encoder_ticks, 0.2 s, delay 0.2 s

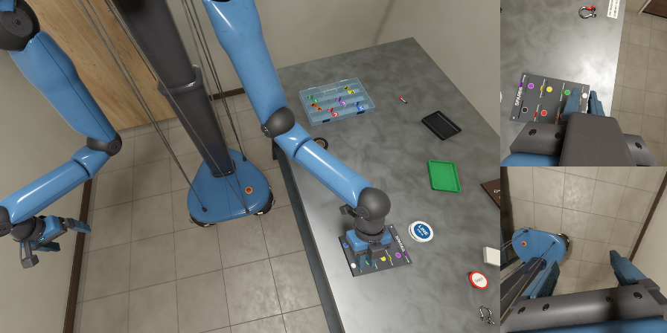R joints 35 4 111 0 -114 123, 380 -429 121, 0 0 -100, 36 -93 0, 94. L joints 28 23 74 14 -69 -28, 635 449 97, 52 1 -86, 2 -100 0, 20. Torso joints 802. Base. Camera 624 195 817, -45 0 -89, 20 98 -10
2451,2094,3305,2048,747,3453,94,2363,2311,2889,2208,1261,1728,20,802,0,0,2048

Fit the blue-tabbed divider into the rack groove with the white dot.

2451,2094,3305,2048,747,3453,94,2375,2282,3013,2207,1164,1740,21,802,0,0,2048
